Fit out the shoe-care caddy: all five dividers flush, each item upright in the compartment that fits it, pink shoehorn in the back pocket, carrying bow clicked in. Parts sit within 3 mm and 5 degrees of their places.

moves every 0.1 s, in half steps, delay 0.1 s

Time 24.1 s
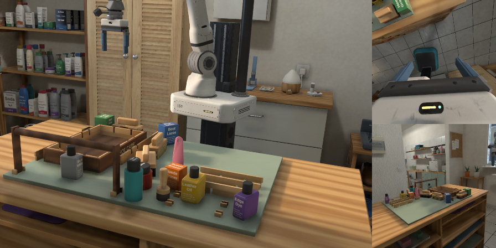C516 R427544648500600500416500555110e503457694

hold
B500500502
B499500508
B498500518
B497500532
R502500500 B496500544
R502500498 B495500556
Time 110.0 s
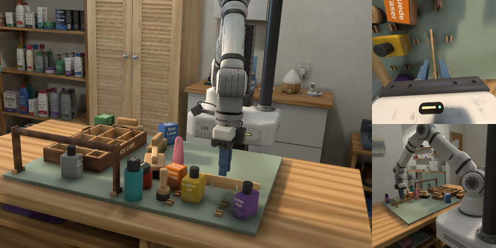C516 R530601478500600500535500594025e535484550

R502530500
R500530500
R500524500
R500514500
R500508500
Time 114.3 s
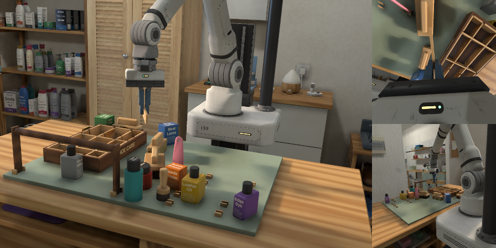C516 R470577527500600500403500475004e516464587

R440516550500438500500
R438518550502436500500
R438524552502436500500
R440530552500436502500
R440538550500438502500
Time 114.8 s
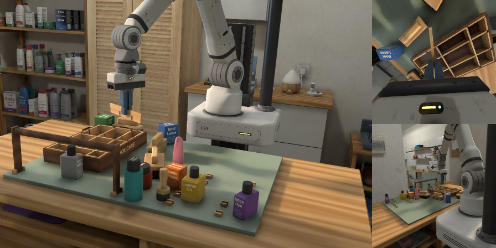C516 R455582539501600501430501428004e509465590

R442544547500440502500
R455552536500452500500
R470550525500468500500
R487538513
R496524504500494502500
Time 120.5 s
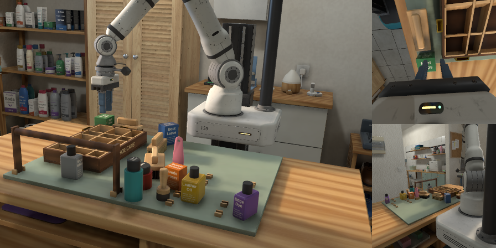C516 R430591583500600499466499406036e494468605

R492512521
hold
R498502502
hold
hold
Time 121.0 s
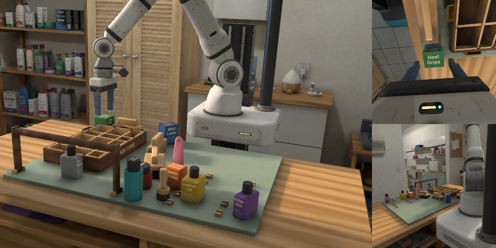C516 R428593588500600500466500406075e492469607

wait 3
R500520500
R500538502
R502544502
R500532500
R502520500
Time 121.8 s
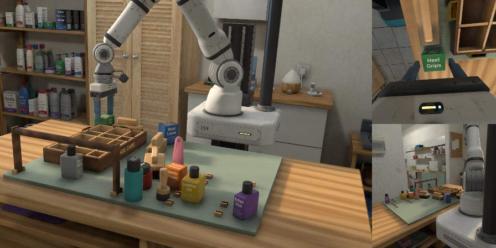C516 R428599588501600500466500406075e488471606

R500510500
hold
hold
R500500500500500500479
hold
hold
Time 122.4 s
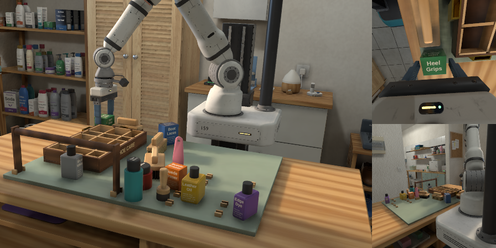C516 R428602588500600500466500406075e486472606

hold
hold
hold
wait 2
R500486500
R500470500
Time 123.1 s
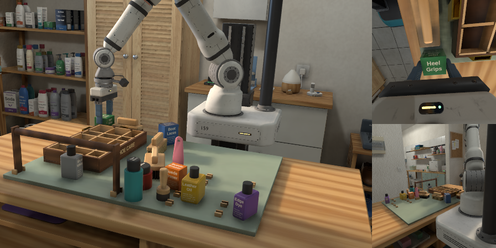C516 R428602588500600500466500406057e486472606

R500448496
R503436488
R506436457
R509446423
R511468399
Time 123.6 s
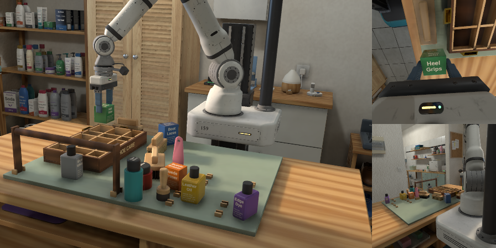C516 R429590585500600500466500406057e494467606

R513486396500502500500
R513504417
R507514441
R503518470
R499514488
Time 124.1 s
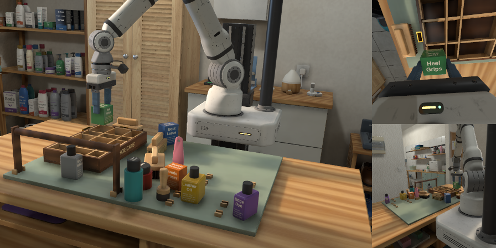C516 R432587563500600501465501406057e495469597

R500508498
hold
hold
hold
R500500502
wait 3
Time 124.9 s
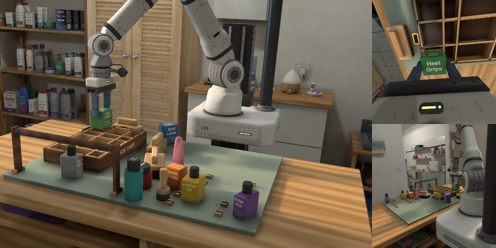C516 R432589562500600500465500406057e494470596

R500500500
R502504500
R502508500498500498500
R500510500
R498510500
R500512500
R502512500
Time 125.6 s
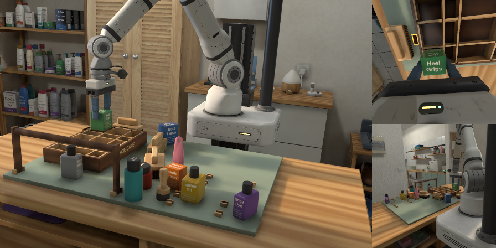C516 R432591562501600499465500406057e493470596

R502512500
R500512500
R500512500
R500512502
R500512502
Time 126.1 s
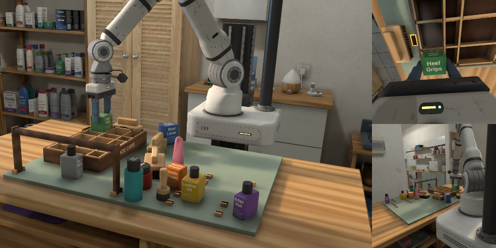C516 R432594562501600500465500406057e491472595

R500512500
R500512500
R500512500
R500512500
R500512500
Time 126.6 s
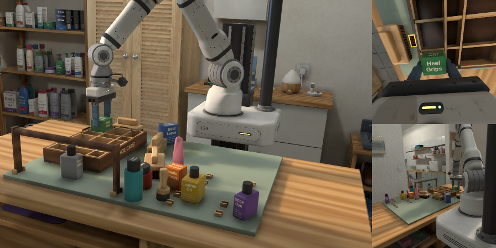C516 R432597562501600500465500406057e490473594

R500510500
R500506500
R500504500
hold
R500500500
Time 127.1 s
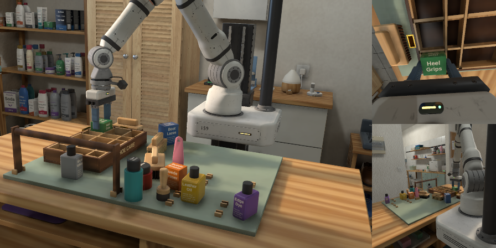C516 R432599562501600500465500406057e489474594

hold
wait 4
R500500500500500500511
hold
hold
hold
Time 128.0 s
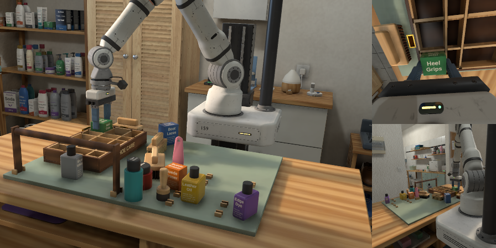C516 R432599562501600500465500406060e489474594

hold
hold
R500478500
R502452500
R516428501500504500500
R538424501500510500500
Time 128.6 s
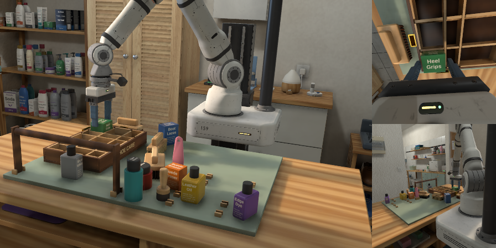C516 R432595562501600500465500406068e491472595

R570448500500518500500
R599478501500526500510
R615498502500530500500
R617504502500530500500
R617508502500530500500
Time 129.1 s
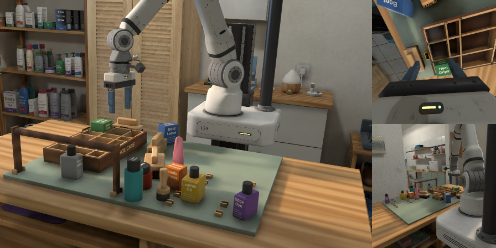C516 R450584562500600500450500413078e508462600

R617512502500530498500
R617514502500530498500
R613518502500530498500
R591518502500524500500
R564518500500518498500
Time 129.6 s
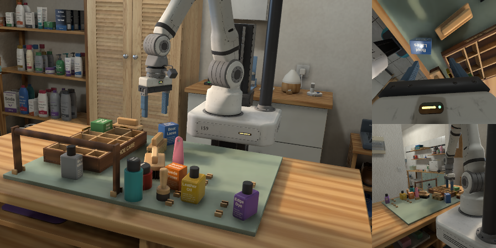C516 R480587563500600500429500430078e523457605

R536516499500510498500
R518512498
R508506499
R502502500
hold
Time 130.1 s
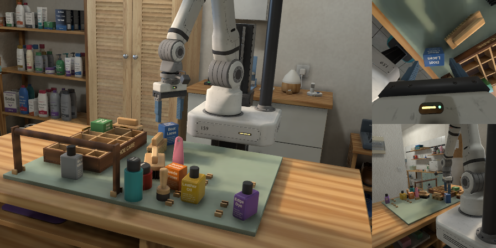C516 R489591563500600500423500436078e526457605

R498500500500502500500
R500500500
hold
hold
R500522500
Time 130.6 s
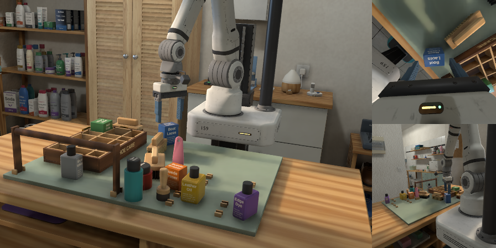C516 R489591563500600500423500437078e526457605

R498542500500502500500
R498546500
R498536500
R502522502
R500512500
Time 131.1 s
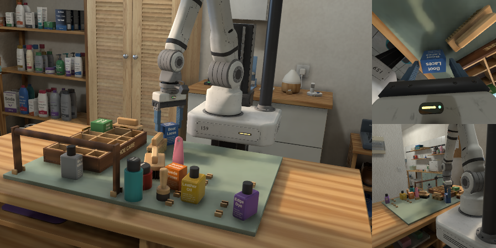C516 R489600563500600500422500437078e520459598

hold
R500500500
hold
R500500500500500500475
R500500500
hold
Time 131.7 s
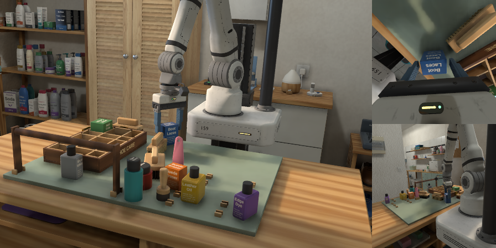C516 R489600563500600500422500437078e519460597

hold
hold
hold
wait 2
R500486500
R500468500
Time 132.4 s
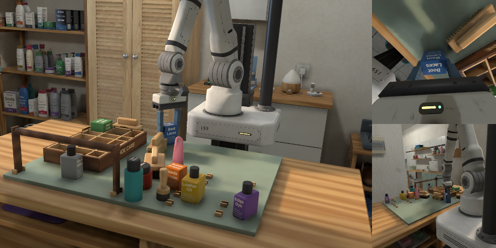C516 R489600563500600500422500437057e519460597

R492446497500496500500
R477434492500488500500
R444436479500470500500
R415448467502454500500
R394470459502446500500
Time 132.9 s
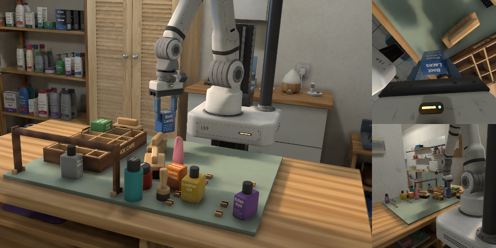C516 R484588561500600500429500430057e525457605

R394488459500444500500
R413506468500454500500
R438516477500468502500
R469518489500484502500
R490514495
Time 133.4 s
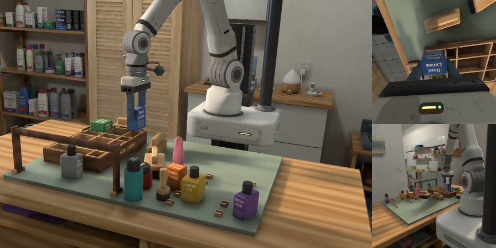C516 R461586552501600501462501407057e512462596

R498508500498498500500
R500504500
R500500500500500500500
hold
hold
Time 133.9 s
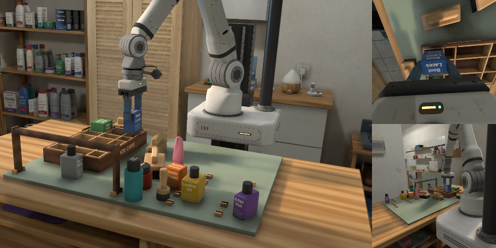C516 R460588552500600500465500406057e510463595

R500500500
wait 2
R500502500
R500504500500498498500
R502508500
R500510500
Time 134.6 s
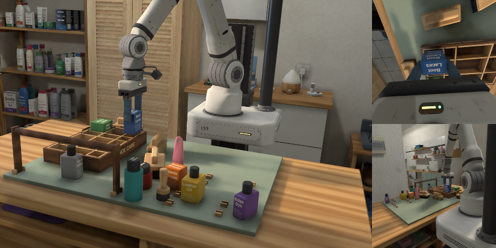C516 R460588552501600500466501406057e509463595

R500512500
R500512500
R500512500
R500510500
R500512500
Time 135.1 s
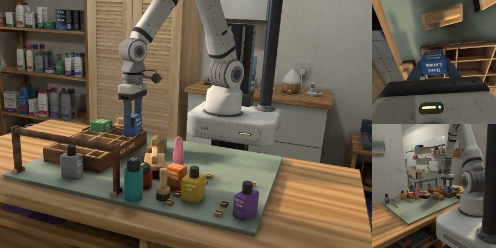C516 R460591552501600500466501406057e508464593

R500512500
R500512500
R500512500
R500512502
R500512500
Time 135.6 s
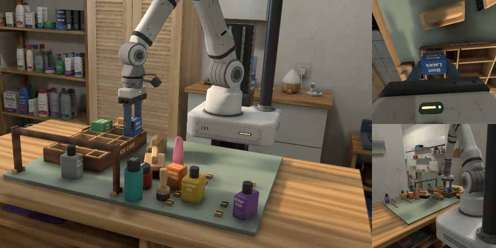C516 R460594552501600500466501406057e506465592

R500510500
R502512500
R502512502
R500510500
R498506500
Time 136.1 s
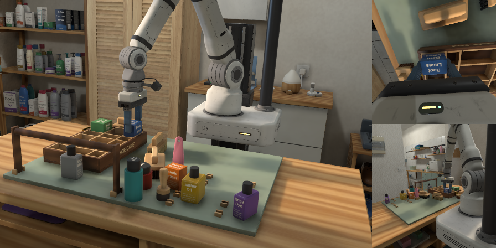C516 R460598552501600500466501406057e504467591

R500500500
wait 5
R500500500500500500513
hold
hold
hold
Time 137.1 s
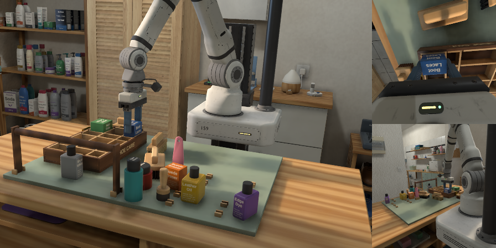C516 R460598552501600500466500406059e504467590

hold
hold
R500472500
R502444498
R509416483
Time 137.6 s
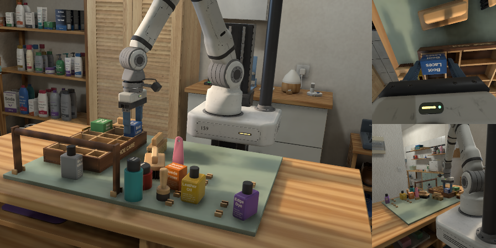C516 R460596552501600500466501406070e505466591

R521410462500502500500
R535430425500506500500
R551462397500510500488
R560486380500510500500
R561494378500510500500
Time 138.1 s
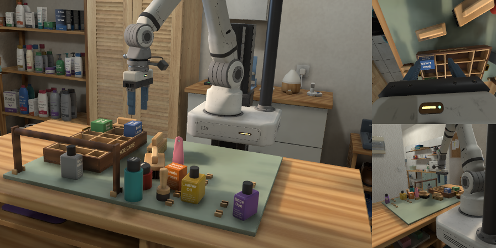C516 R467579538500600500463500407067e515462593

R561496378500510498500
R561500378500510498500
R561506376500510500500
R561508378498510500500
R562512380498510500500
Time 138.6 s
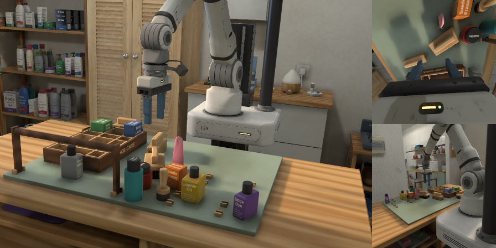C516 R482578508500600501455501411058e518468577

R560518380498510500500
R556532385500510500500
R551546397498508498500
R531558437498506498500
R512560475
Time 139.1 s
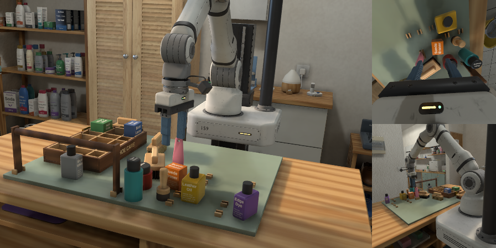C516 R497584479500600501447501415058e521481557

R500546498
R498528500
R498512500
hold
R500500502
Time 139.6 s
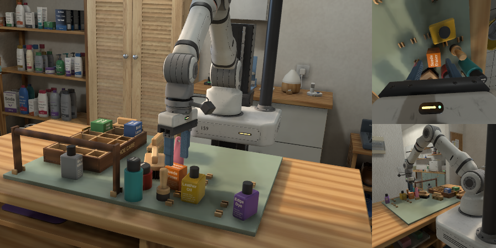C516 R499594476500600501446501416058e520486552

hold
R500500500
hold
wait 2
R500518500
R500534500
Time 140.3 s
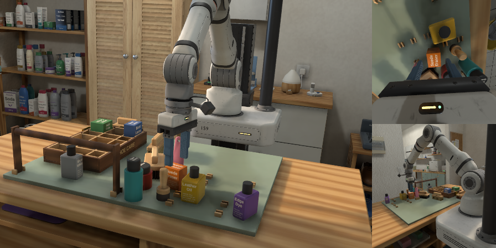C516 R498594476500600500446500416058e520486552

R500540500
R500530500
R500518502
R500510502
hold
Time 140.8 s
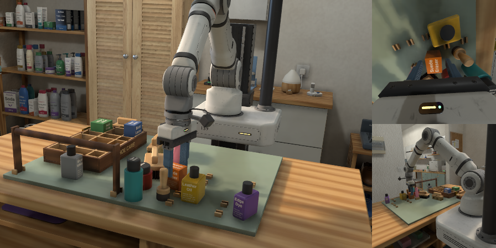C516 R498602476500600500446501416058e519489549

hold
R500498500500500500475
hold
hold
hold
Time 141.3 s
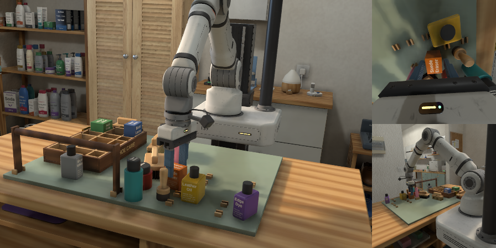C516 R498602476500600500446501416045e519489549

hold
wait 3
R500486500
R500468500
R494442505500506500500
R483426510500512500500
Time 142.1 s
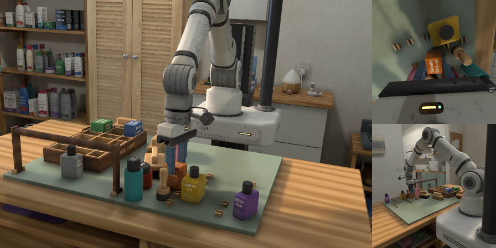C516 R498599476500600500446501416038e520488550

R458420520500528500500
R434426528500544500500
R419446535500554500500
R417466538500558500500
R417482540502558500500
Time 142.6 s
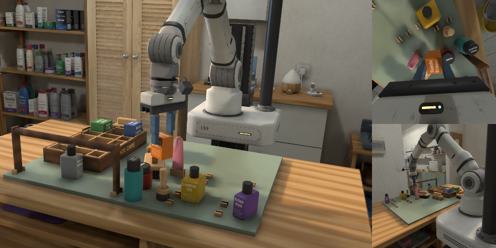C516 R487582481500600500425500434037e516481559

R415492540502558500500
R415500540500558502500
R415506540500558502500
R417510538500558500500
R415514538500558500500
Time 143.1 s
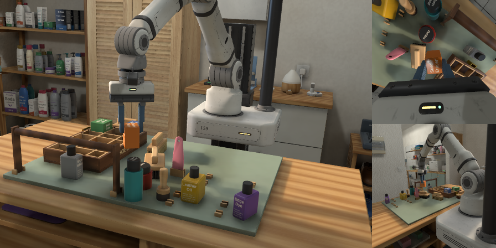C516 R465580491500600500402500479037e507480563

R415520538500556500500
R419524537500554502500
R433526532500546502500
R452524522500534500500
R475520512500518500500
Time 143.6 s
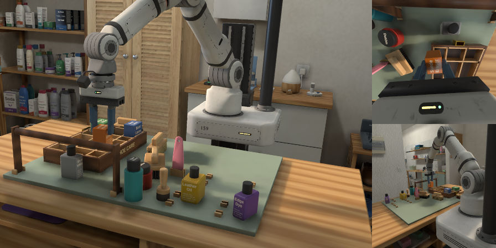C516 R445586500500600500404500527037e496485565

R490516505
hold
R500502500500500500500
R500500500
hold
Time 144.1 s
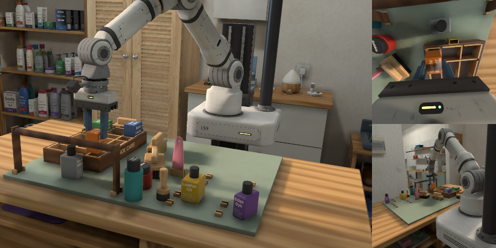C516 R441589501500600500406500535037e494487565

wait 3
R500500502
R500504502
R500506502
R502510500
R502510500
R500512500
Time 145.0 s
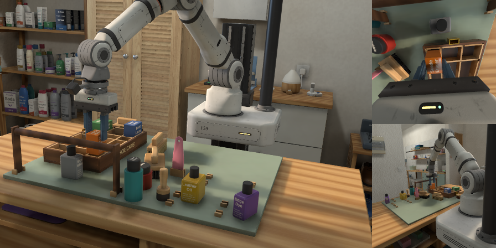C516 R442590501500600500406500535037e493487565

R500512500
R500512502498500500500
R500510500
R500510500
R500512500
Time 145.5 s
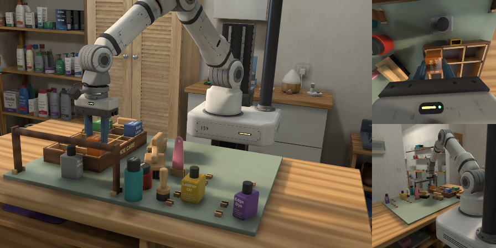C516 R442593501500600500406500535037e493488564

R500512500
R500510502
R500510500
R500512500
R500512500
